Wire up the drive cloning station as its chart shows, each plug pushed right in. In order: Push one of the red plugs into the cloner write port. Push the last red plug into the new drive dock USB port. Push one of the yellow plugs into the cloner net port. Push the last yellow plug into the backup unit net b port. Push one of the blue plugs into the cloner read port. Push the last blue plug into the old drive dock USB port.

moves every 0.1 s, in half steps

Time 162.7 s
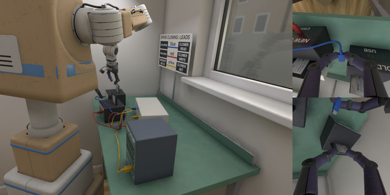C519 R448566518496586550429462559021t500481646i500518646e490477457 L429589506546589499465520591009t500513645i500487646e347503498

R492526517518508496500e475526512 L490518525520502522500
R495518513516506496500 L494512519516502517500
R495514509512504497500 L496508516513502513500
R497510506510502497500 L497506512511500509500
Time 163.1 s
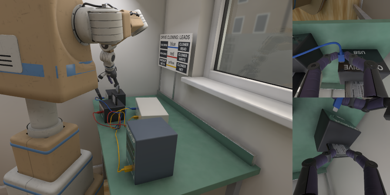C519 R447571522501580559430458558021t500481646i500518646e486481459 L427592512534594509465504594009t500513645i500487646e355501496

R498506504506502499500 L497502506507500505500
hold
R498498498
hold
hold
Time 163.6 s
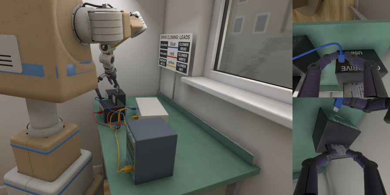C519 R447572523501579561431456558021t500481646i500518646e485483459 L427593513532594511465501594009t500513645i500487646e357501495

hold
L500498498
L500500498
hold
L498498496
hold
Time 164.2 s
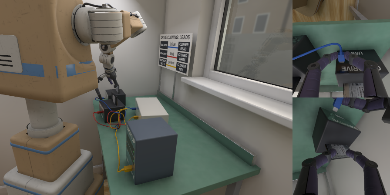C519 R447572523501579561431456558021t500481646i500518646e485483459 L427593513532594511465501594009t500513645i500487646e357501495

hold
R493504507 L493502511
R487512515 L488508525500500502500t500476487i500535478
R482520522500502498500 L483512536
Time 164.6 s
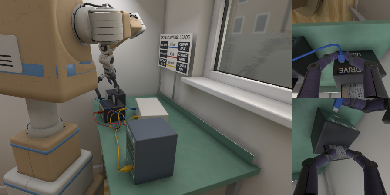C519 R445573525501579561431456558021t500481646i500518646e483484460 L426594515531594511465501594009t500513645i500488646e357502495

R480522524 L484514538502500500500
R482518520 L485512534502500500500
R485512515 L488510525
R489508509 L492506517
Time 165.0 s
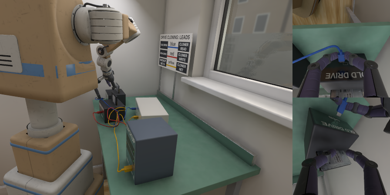C519 R442578529503579561431457558021t500481646i500518646e477489461 L423598523531594512465500594009t500513645i500488646e357504495

R491506507 L493504513
R496502504
L498498500
hold
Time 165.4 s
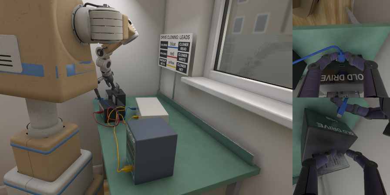C519 R441579531503579561431457558021t500481646i500518646e475491461 L422599525531594512465500594009t500513645i500488646e357505495

hold
hold
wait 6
R500506496t500504500i500496500 L506496499500502502500
R500514496 L512498501500504504500
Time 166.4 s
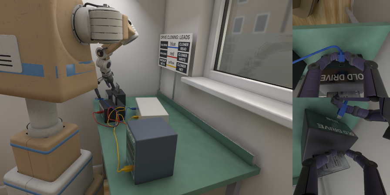C519 R441580531503579561431457558018t500482646i500517646e475491461 L423599525531595511466500594009t500513645i500488646e358505494

R500518496t500504500i500496500 L514498503500504504500
R500518498t500504500i500495500 L514498503500504504500
R500518496t500504500 L514496501
R500518496502502500500t500504500i500495500e502528498 L512496501
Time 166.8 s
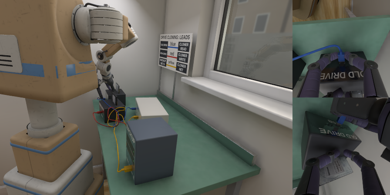C519 R441584531503579562431457558005t500491644i500512646e475495461 L426599526529595511468499595009t500513645i500488646e365505491

R498520496t500502501i500495500 L506498501500500500500
R498522496t500500502i500495500 L506498499
R498518496t500497504i500495500 L504496500
R498516496498498502500t500496504i500494499
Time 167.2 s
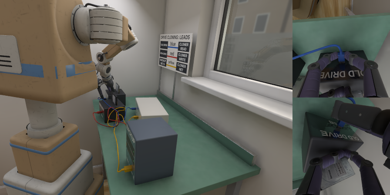C519 R441586531503578563432456558000t500500641i500511648e475498461 L427599527528595510468499595009t500513645i500488646e368506490

Rt500496505i500493499
Rt500500501i500482492
Rt500509495i500468482
Rt500516490i500458472 L508496501
